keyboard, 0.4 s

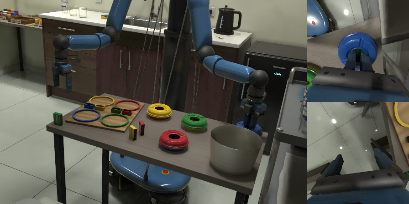R -419 586 1527, 0 100 0, 76 0 -65, 94. L 459 614 1252, 0 100 0, 62 0 -78, 18. Base. Camera 653, 3 38 92, 100 -7 0

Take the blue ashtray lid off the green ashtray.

L> a1 r15 z4
